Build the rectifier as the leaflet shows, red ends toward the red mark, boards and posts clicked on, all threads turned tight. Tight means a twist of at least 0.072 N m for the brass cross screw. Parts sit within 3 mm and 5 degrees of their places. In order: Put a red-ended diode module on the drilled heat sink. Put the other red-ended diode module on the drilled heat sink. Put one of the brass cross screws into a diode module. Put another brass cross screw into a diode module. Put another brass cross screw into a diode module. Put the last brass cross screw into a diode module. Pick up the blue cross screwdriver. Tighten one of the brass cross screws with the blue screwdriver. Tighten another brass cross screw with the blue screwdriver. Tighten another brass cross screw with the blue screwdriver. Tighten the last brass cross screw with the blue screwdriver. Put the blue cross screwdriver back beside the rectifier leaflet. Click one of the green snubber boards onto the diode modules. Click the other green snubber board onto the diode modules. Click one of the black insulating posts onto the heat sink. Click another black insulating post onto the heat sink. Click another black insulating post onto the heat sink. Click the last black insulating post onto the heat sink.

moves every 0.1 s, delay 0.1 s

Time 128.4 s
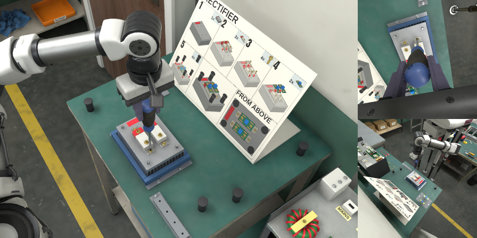C553 R487669380499600501410499457033e402639377

R499501499498563499500e497500499
R499501499498562499500e498504501
R499501499498562500500e498504501
R499501500498563500500e500507503
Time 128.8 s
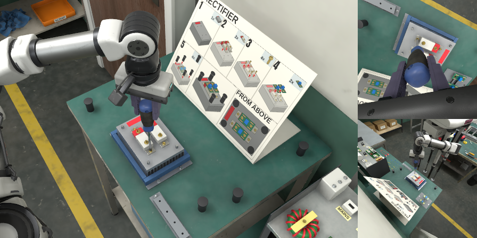C553 R487669380499600501409499541033e402639376

R499501500498559500500e501509504
R500498500498539500500
R500495500499512500500e501497499
R501494499499479500500e496484492
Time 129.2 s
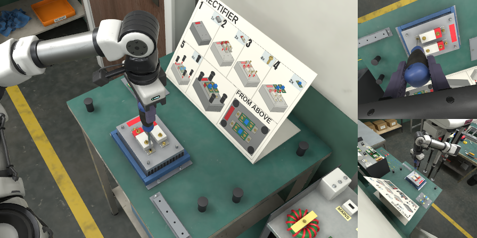C553 R486669380499600501454499589033e402641377

R500497499500453500500e494478488
R501499499501440500500e497486492
R502500499501438500500e500496498
R502500500501438500500e502500501
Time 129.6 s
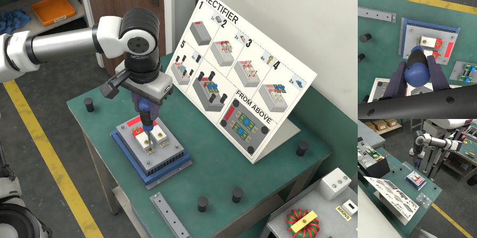C553 R487668379499600500411499545033e401635374

R501500501501437500500e500499500
R501500501501437500500e501501501
R501499501501437500500e501501501
R501499501501438500500e501501501
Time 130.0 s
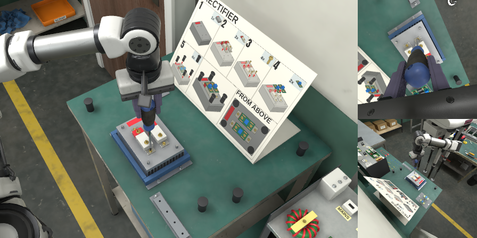C553 R487668380499600500408499460033e401635374

R501500501501438500500e501501501
R501500501501438499500e501502501
R501500501501437499500e500501500
R500500501501437500500e500500500
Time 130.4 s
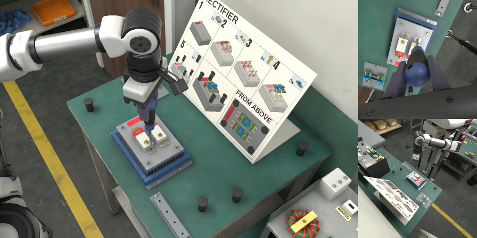C553 R488668380500600501471500404033e402635375

R499500501501437500500e500499500
R499499502501438500500e500500500
R499500502501438500500e499501500
R499500501500438500500e500501500
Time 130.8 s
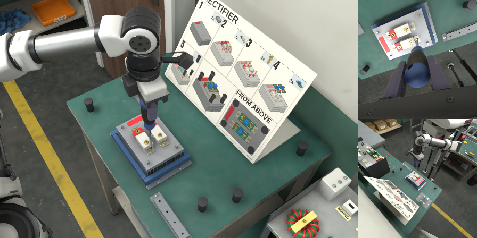C553 R488668381499600501554501416033e402635375

R499500500501437500500e499499499
R499500500501437500500e498499499
R498499500501437500500e499501500
R498499500501438500500e498501500
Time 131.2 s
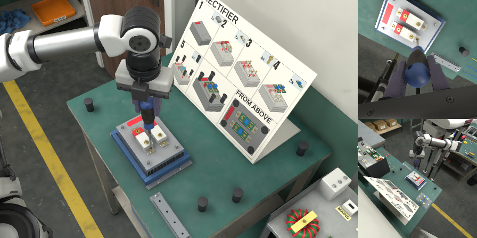C553 R487668381499600501599501487033e401635374

R498500500501442500500e497500499
R499503500500462500500e498501500
R500506500500484500500
R500505500500497500500
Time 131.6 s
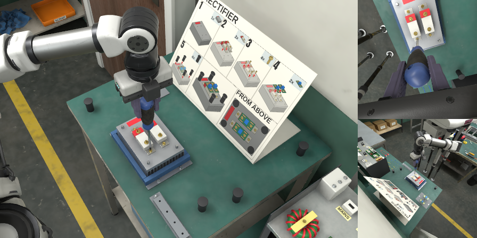C553 R486669381499600500586500551033e401636374

hold
R500501500
hold
hold
R501501500500524500500
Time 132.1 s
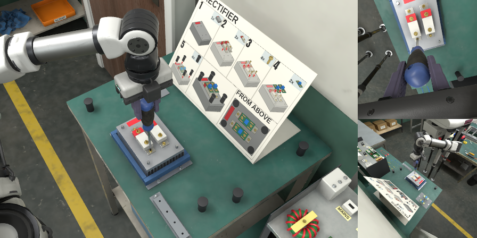C553 R487669381499600501586500552033e400636374

R501501501499548500500e504512507
R502501501499562500500e503507504
R502501500499563500500e501503502
R502501499500563499500e501501501
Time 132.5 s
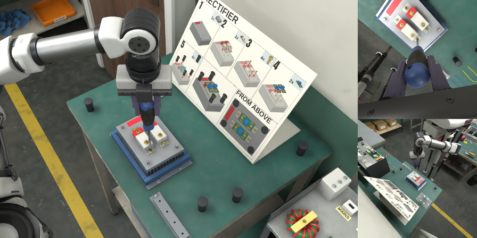C553 R487669381499600500600501491033e402639376

R502501500499563499500e500502501
R502501500499563499500e500502501
R502501499499563499500e500502501
R502501498499563499500e500502501
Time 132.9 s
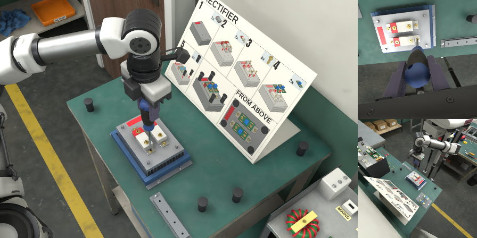C553 R487670381499600500557501418033e402639377

R502501498499562499500e499501500
R501501498499562499500e498498498
R501501498499563499500e499504501
R500501498498563499500e499504501
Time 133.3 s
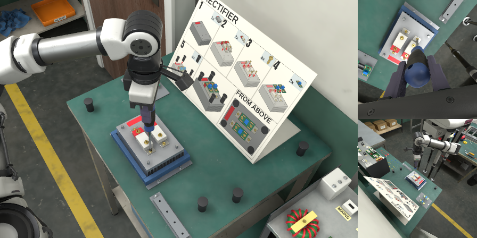C553 R487670380498600501475501403033e403639376

R500501499498563499500e498502500
R500501498498562499500e497501499
R500501498498563499500e498500499
R500501499498563500500e496498498
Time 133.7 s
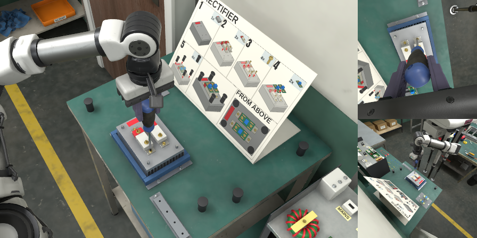C553 R487670380499600501410500457033e402639376

R499501499498563500500e496500499
R499501499498562499500e498504501
R499501500498562500500e498504501
R499501500498563500500e500508503
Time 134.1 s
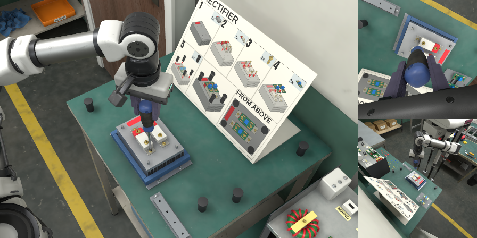C553 R487670380499600502409499541033e401639376

R499501500498559500500e501510504
R500498500498538500500
R500495500499512500500e501498500
R500495499499479500500e497485493
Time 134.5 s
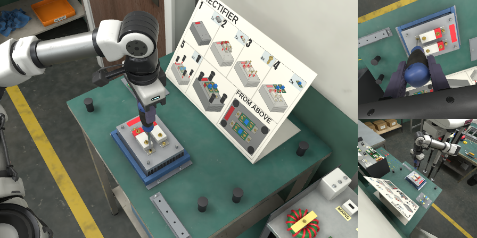C553 R486669380499600501453499588033e402641377

R500497499500454500500e494478488
R501499499501440500500e497485492
R502500499501437500500e500496498
R502500500501437500500e500499500
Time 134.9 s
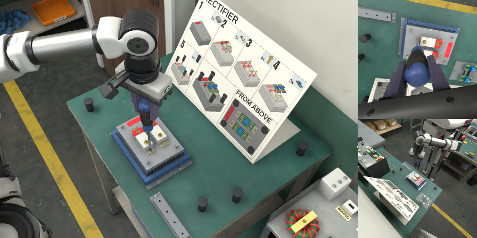C553 R487668379499600501406499534033e401635374

R502500500501438500500e501499500
R502499500501438500500e501501501
R501500501501438499500e501502501
R501500502501437499500e500501501
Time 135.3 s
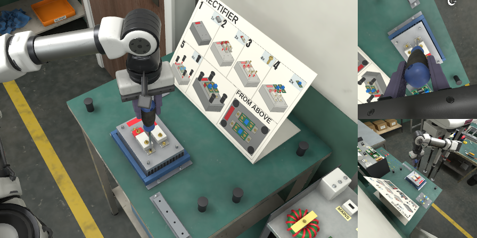C553 R487668379499600501408499460033e401635374

R501500501501437500500e501501501
R501500501500438500500e502501501
R501500502500438500500e501501501
R500499502501438500500e500499500
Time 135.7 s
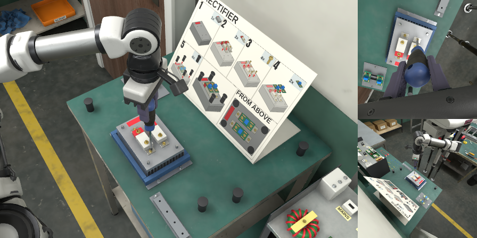C553 R488668380499600500471500404033e402636375

R499499501501437500500e500499499
R499500501501437500500e499501500
R499500502501437500500e499500500
R499500502501438500500e499500500
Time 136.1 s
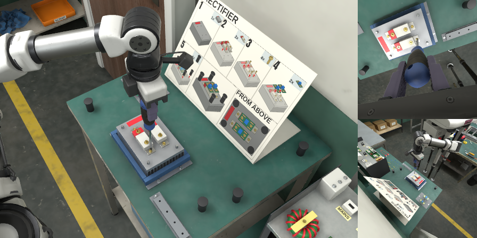C553 R488668381499600500555501416033e402635374

R499500501501438500500e499500499
R499499500501438500500e499501500
R498499500501437500500e498499499
R498500500501437500500e498500499
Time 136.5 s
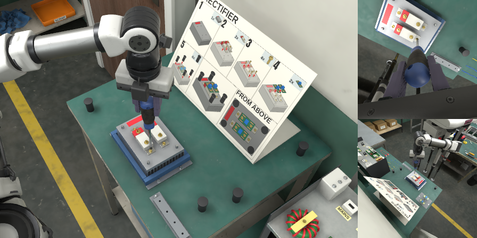C553 R487668381499600501599501487033e401635374

R498501499501441500500e498501500
R499503499500462500500
R500505500500484500500e499504502
R500505500
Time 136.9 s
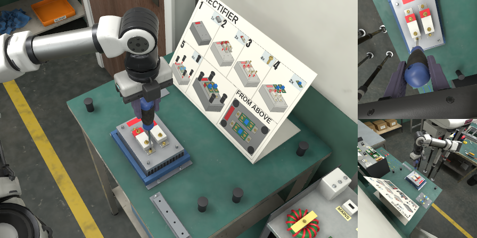C553 R487669381499600501586500551033e400635374

hold
hold
R501501501500524500500
R501501501499548500500e503509505
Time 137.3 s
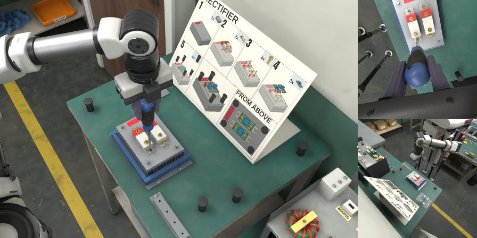C553 R487670381499600501590500543033e401638375

R502501501499562500500e502506503
R502501500499563500500e501503502
R502501500499564500500e501501501
R502501500499563499500e500502501
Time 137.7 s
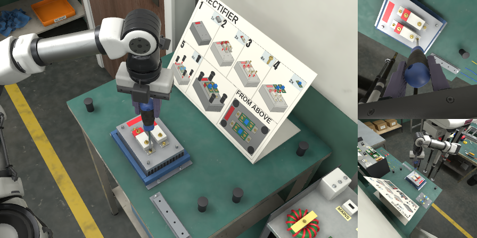C553 R487670381499600500595501470033e402639376

R501501499499563499500e499502500
R502501499499563499500e500502501
R502501498499563499500e500502501
R502501498499563499500e499500500
